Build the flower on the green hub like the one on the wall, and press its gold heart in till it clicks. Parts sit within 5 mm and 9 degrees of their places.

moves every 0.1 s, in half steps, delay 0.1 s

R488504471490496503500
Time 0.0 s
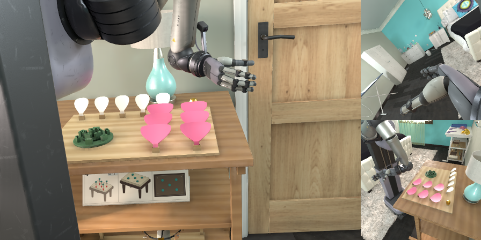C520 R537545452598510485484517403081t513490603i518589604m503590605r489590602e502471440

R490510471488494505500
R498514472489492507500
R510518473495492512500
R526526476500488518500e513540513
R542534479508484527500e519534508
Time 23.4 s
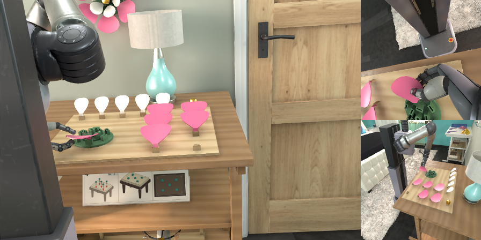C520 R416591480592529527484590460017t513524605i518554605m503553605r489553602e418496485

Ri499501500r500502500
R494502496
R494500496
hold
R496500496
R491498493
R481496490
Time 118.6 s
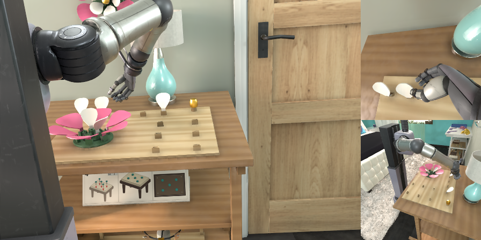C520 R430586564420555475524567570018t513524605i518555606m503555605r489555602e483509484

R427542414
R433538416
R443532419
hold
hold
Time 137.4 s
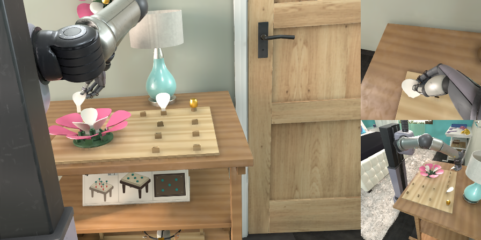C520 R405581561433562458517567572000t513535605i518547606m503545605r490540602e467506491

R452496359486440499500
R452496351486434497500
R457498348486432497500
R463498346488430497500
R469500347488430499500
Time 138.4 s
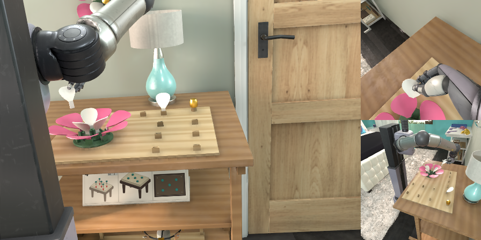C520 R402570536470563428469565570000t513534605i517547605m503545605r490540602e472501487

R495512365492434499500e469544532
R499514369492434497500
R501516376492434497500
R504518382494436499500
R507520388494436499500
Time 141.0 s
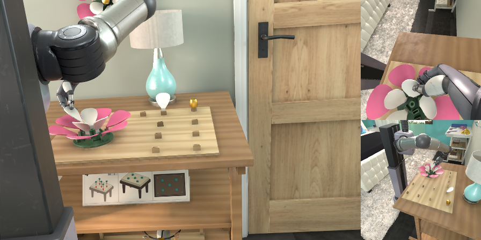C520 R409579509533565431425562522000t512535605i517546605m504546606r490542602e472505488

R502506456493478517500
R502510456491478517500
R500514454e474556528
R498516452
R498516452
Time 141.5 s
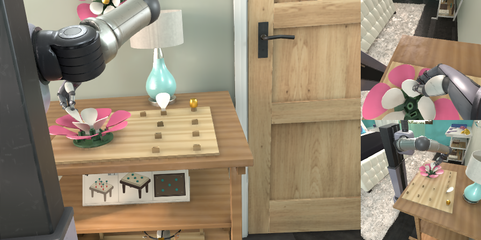C520 R410580510530566431418555517000t512534605i517546605m504546606r490542602e475509488

R498516454
R498514454
R498514454
R498514454
R498516452
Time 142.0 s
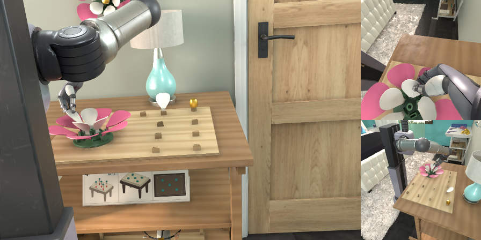C520 R410582510530566431418555517000t512534605i517546605m504546606r490542602e475510489

R500516452
R500518452
R500516452m500497498
hold
R498508454
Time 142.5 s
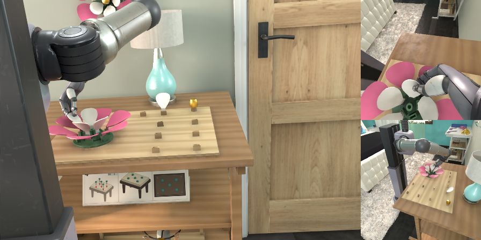C520 R410585509530566431418555517000t512534605i517546605m503545606r490542602e475511489

hold
hold
hold
Rt500506498i500495498m500498499
Rt500502499i500498499m500499499
Rt500499500i500501500m500501500r500501500
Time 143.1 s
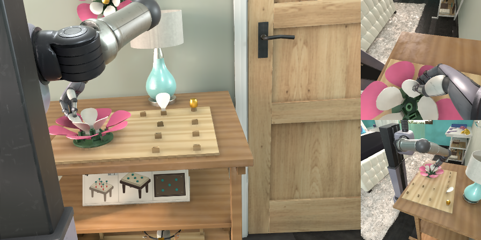C520 R410585509530566432418555517000t513533605i518546605m503546605r490542602e475511489

Rt500498500i500503500m500502500r500503500
Rt500497500i500504500m500504500r500504500
Rt500496500i500504500m500505500r500505500
Rt500492500i500506500m500507500r500510500
hold
Rr500506500
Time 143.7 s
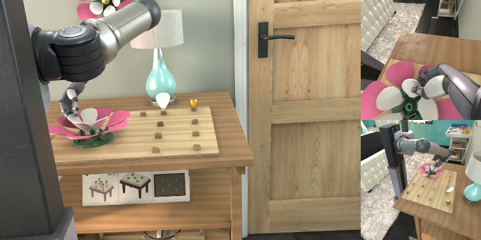C520 R410585509530566432418555517013t513527605i518553605m503553605r490551602e475511489

Ri500501500
hold
R498502452
hold
R500502452
R500500454
R497494460
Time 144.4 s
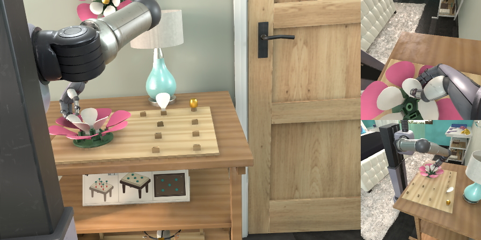C520 R411585509530566432418555517018t513524605i518555605m503555605r490554602e475511489

R491488467
R484478475494486499500
R482472478494486498500
R488468479496484496500
R496468476501486492500
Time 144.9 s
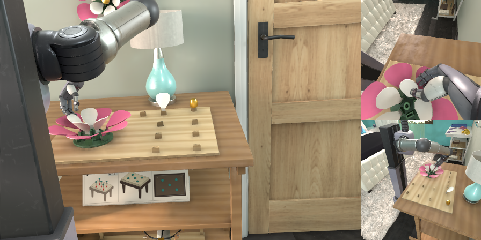C520 R409581513530567432418555517018t513524605i518555605m503555605r490554602e473509490

R512472477505486484500
R527478484512486477500
R547488496519484469500
R561496509523484464500
R575504516525484460500e452508522
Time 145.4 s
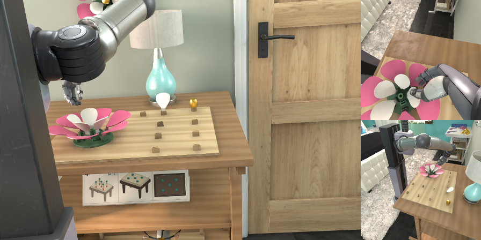C520 R415574521538570439425561524018t513524605i518555605m503555605r490554602e471502488

R580510523526484458500
R584518527526484458500
R586524529526484458500
R586532529525484460500
R586536529523484460500
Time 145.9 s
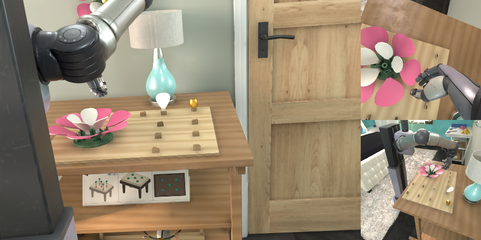C520 R433574538556570456443571541018t513524605i518555605m503555605r490554602e471498486

R582544527521482460500
R576548525521482460500e439562551
R567556518519482460500
R557562509517484463500
R545566496513484467500
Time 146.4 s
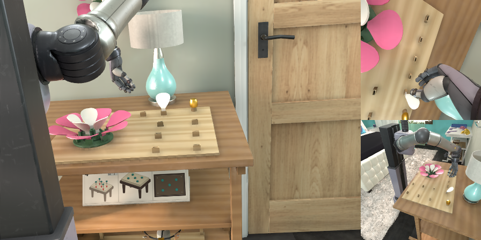C520 R452577553572563470460572556018t513524605i518555605m503555605r490554602e469498487

R529566484508484473500
R515568469502486478500
R502568458497486484500
R490564447491486489500
R481556440
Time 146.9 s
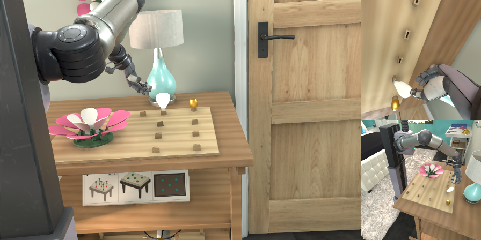C520 R465584563582553480474567569018t513524605i518555605m503555605r490554602e464501490

R475548438484486497500
hold
hold
hold
R478544432
R486548431
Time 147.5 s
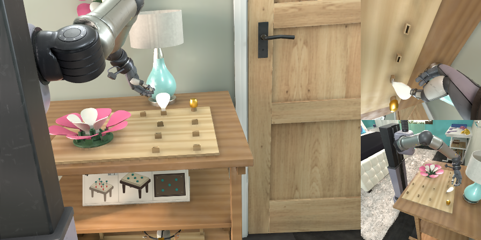C520 R466586564584552481475567570018t513524605i518555605m503555605r490554602e464502490

R498554428482488498500
R502556428
R500554430
R494550431484488501500
R485544435
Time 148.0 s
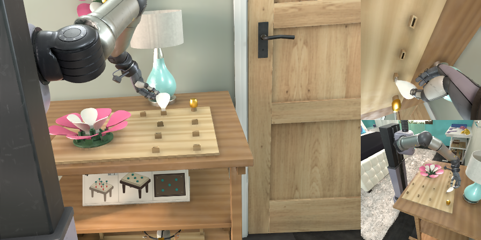C520 R471589563584551481475567570018t513524605i518555605m503555605r490554602e467503490

R477540436
hold
Rt500506500i500496500m500496500r500497500
Rt500507500i500495500m500495500r500496500
Rt500507500i500495500m500495500r500496500
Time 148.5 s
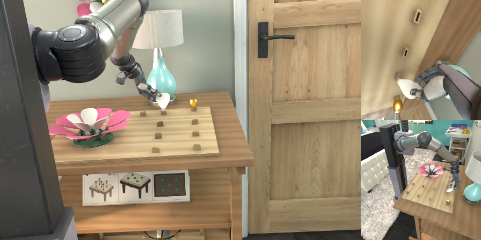C520 R473590562584551482475566570013t513527605i518553605m503553605r490553602e467503490

Rt500507500i500495500m500495500r500496500
Rt500501499i500495500m500495500r500496500
Ri500495500m500494500r500496500
R469534437t500500499i500494500m500495500r500495500
R469528437t500507498i500499499m500500499r500494500e469566534
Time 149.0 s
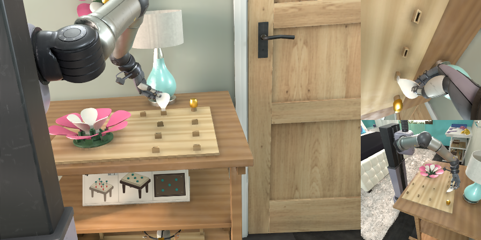C520 R473590562584551482475566570002t513530605i518545606m503545606r489547602e467503490

R469518437t501512497i499497498m500500499e473560530
R469504439t501513497m500500499
R469492437482490498500t501509498i500496498m500498499
R462484431482496498500i500495498m500497498
R454480422482502498500
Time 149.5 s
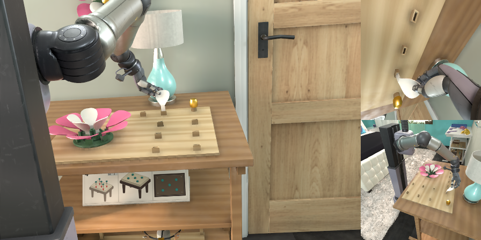C520 R473585562583552481475566571000t513534605i518546605m503546606r490541602e469500488

R445478413482512498500t500507497
R438480402484518497500
R429482390484524497500
R422486379484528495500e445524529
R417490369486532495500
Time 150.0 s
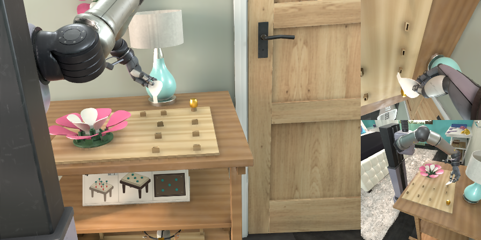C520 R466575555578552466489565575000t513534604i518546605m503546605r490541602e466493485

R413496362486536495500
R413502360488538495500
R413506360488538495500
R417514363488538495500e439534537
R421522367488538495500e442542541
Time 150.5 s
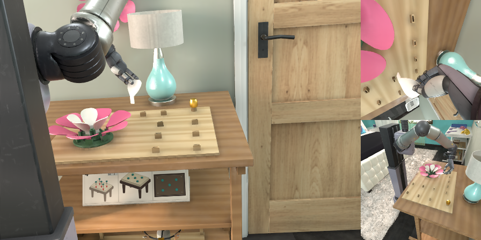C520 R450570537563553444513564576000t513534604i518546605m503546605r490541602e461488483

R430530376491538493500e446550544
R439536386491534493500
R454540400490530495500
R465542413490524495500
R476542428490516495500
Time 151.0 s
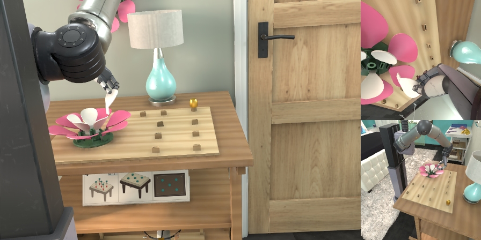C520 R436574522544554428536563569000t513534604i518546605m503546605r490541602e456488485

R485540439490510495500
R492534447
R498526454490498497500
R502520458
hold
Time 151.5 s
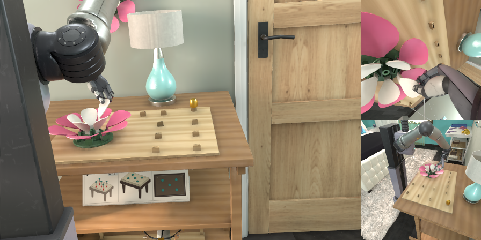C520 R433579518537553424543563565000t513534604i518546605m503546605r490541602e454490487

hold
hold
hold
R504514458492492499500
R504520456494490501500
R504524456
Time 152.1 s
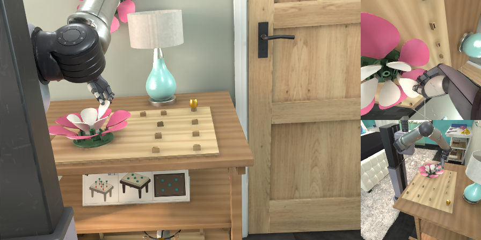C520 R433580518537554424542563565000t513534604i518546605m503546605r490541602e455491487

R504524458
R504522458
R501520460
R501518460
R501518460
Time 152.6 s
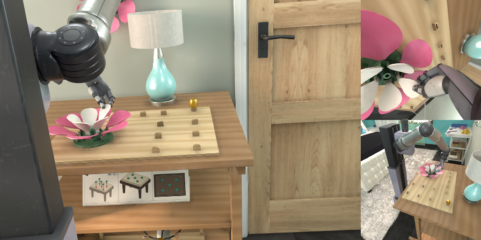C520 R433583517537555425541563566000t513534604i518546605m503546605r490541602e455492487

R501520460
R502522458
R500522458
R500522458
hold
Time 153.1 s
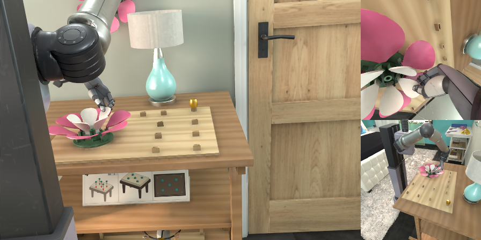C520 R433585517537555425541563566000t513534604i518546605m503546605r490541602e454493488

hold
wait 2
Rt499506498i500496498m501498499
Rt500502500i500499500m500499500
Rt500499500i500501500m500501500r500501500
Rt500498500i500502500m499502500r500503500
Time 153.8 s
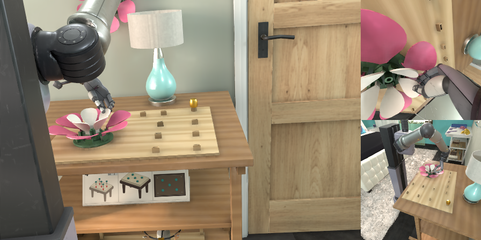C520 R433586517537555425541563566000t513533604i518547606m503546605r490541602e453493489

Rt500497500i500503500m500503500r500504500
Rt500496500i500504500m500505500r500505500
Rt500493500i500506500m500506500r500509500
Rm500505500r500510500
hold
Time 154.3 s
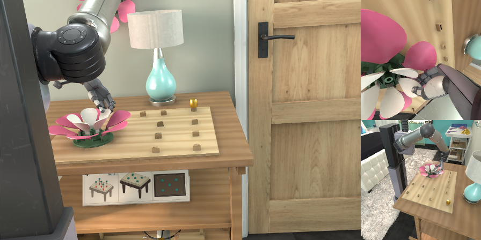C520 R433586517537555425541563566010t513529604i518551605m503551605r490548602e453493489

Rt500498500
hold
R502506458
hold
hold
R499506460
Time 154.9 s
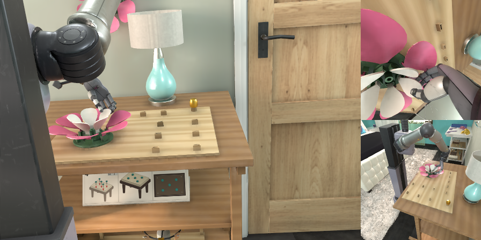C520 R433586516537555425541563566017t513525604i518554605m503554605r490555602e453493488

R497502466
R494496473
R489488483e471552530
R487484489490492497500
R491480487
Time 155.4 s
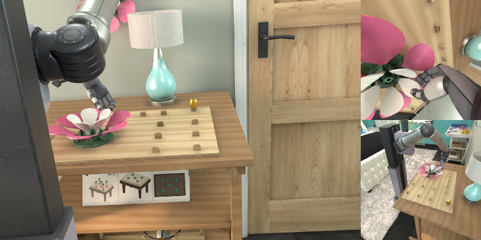C520 R432584518537555425541563566017t513525604i518554605m503554605r490555602e453493488

R501478484492492495500t500496500i500504500m501504500r500503500
R523478486501492494500t500487500i500512500m501512500r500512500
R547480492508492495500t500486500i500514500m500514500r500513500
R574488500515494493500i500510500m500510500
R593496510519494494500e525532514
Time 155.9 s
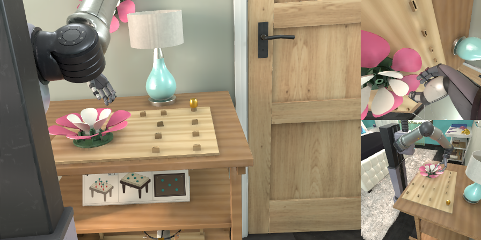C520 R434577526536560429542558570041t512513605i518566605m503566605r489567602e455489486

R607504517521496494500
R613512520521494494500
R613516520521494494500
R611522519521494494500
R609526519519494494500e517562534
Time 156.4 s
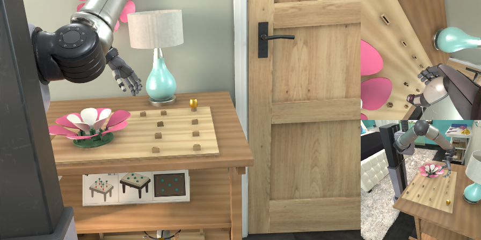C520 R456575539536573443545540580046t512510604i518569605m503569605r489569602e467487481

R607532519519494494500e515570539
R605534519519496494500e512574543
R599536520521496494500e506576545
R591538518520496496500
R579544513520494496500
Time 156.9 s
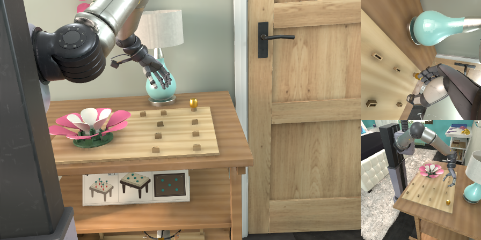C520 R481577553538583459548520585046t512510604i518569605m503569605r489569602e476491479

R564548503516494495500
R547550496514494497500
R523552484508494499500
R504552474502492500500
R489548465496492500500
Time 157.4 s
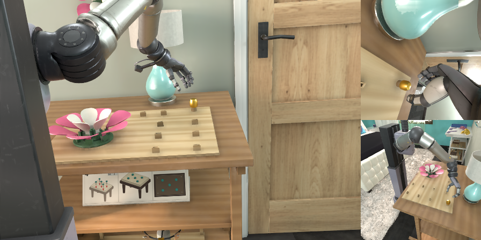C520 R497582562539588472550504586046t512510604i518569605m503569605r489569602e478496481

R477540460
R472534455490492501500
R468528455
hold
hold
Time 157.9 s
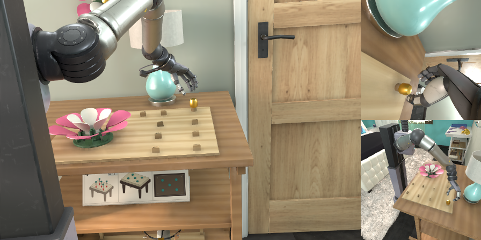C520 R500586563540588476551500586046t512510604i518569605m503569605r489569602e478498482

hold
hold
hold
R466522453
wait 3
R472530453
R476538450
R482552446488494503500
R485562445e480578544
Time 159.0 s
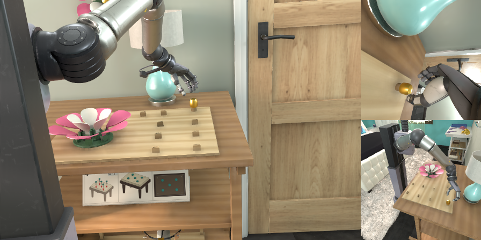C520 R500587562541588476550500586046t512510604i518569605m503569605r489569602e478498482

R487566443490496503500
R487564445
R482556446
R478548448
R474538450
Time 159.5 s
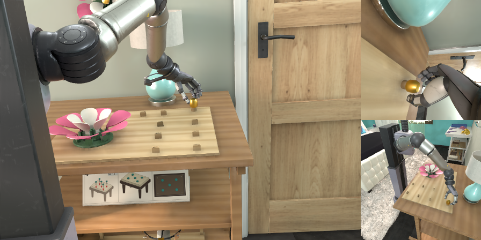C520 R503594560540588476551500586046t512510604i518569605m503569605r489569602e480502483

hold
hold
Rt500505500i500496500m500496500r500496500
Rt500506500i500495500m500495500r500495500
Rt500506500i500495500m500495500r500495500
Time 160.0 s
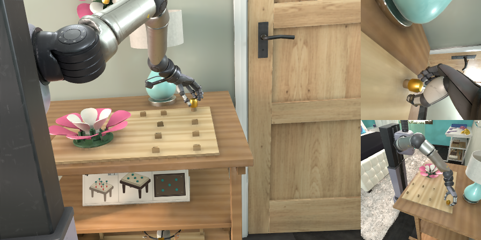C520 R504596560541588476551500586042t512512604i518567605m503567605r489567602e480503483

Rt500504500i500495500m500495500r500495500
Rt500504500i500495500m500495500r500495500
Rt500504500i500494500m500495500r500495500
Rt500504500i500494500m500495500r500495500
Rt500504500i500499500m500495500r500495500
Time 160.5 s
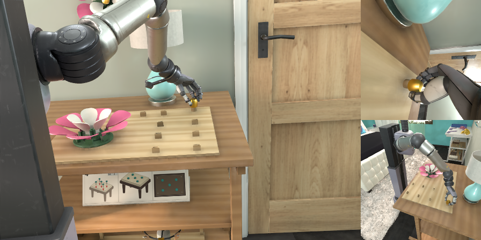C520 R504596560541588476551500586028t513519605i518559606m504559605r490559602e480503483

Rt500499500m500495500r500495500
Rt500504499i500495499m500499499r500495500
Rt501512497i499490498m500498498
Rt501517495i499489497m500497498
R470524453t501515496m500496499
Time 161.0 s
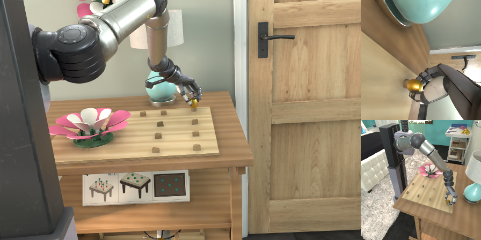C520 R504596560541588476551500586025t513520604i518558606m503557605r490552602e480503483

R470516455t501515496i500489497
R470506455m500495499
R469492457490494503500
R466478455t502516496
R456468448i499488497
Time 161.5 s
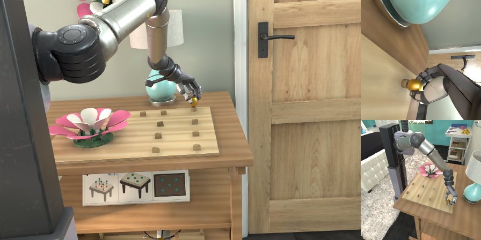C520 R504593560541588476551500586024t512521604i518558606m503557605r490552602e480500482

R443460441490496501500
R428460430t502517495
R415460418490496501500m501495498e466492517
R401464407490496501500t502518495i499487496e464488517
R392466399492498499500t502519495m501494498e458486519
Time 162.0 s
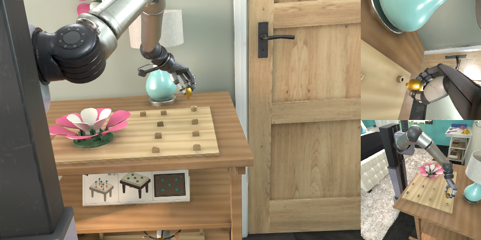C520 R498583556540588476552500586023t512521604i518558606m503557605r490552602e480492477

R383468394492498499500t502520494i499486496m500494498e450484522
R377472391492498499500
R375480389492500499500
R377486387
R377490389492500499500e430500540
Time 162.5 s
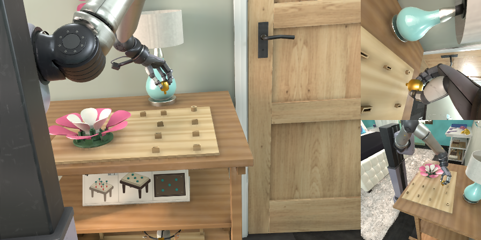C520 R478573542539589477553498585023t512521604i518558606m503557605r490552602e475481471

R377494389492500499500e430504542
R377498391494500499500e428510548
R378502395494500499500e421512552
R378506397496502500500e415518555
R378512401496502500500e411524557
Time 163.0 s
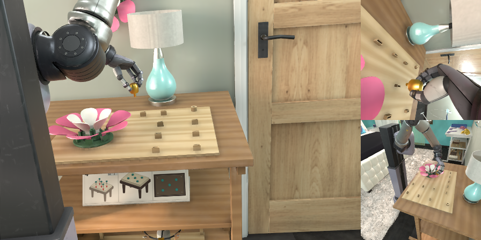C520 R452570524539589477555498583023t512521604i518558606m503557605r490552602e461474470

R381518408498502502500e409530559
R389522416498502502500e411536557
R404526428498504502500e419542557
R419530441500504502500
R441532457
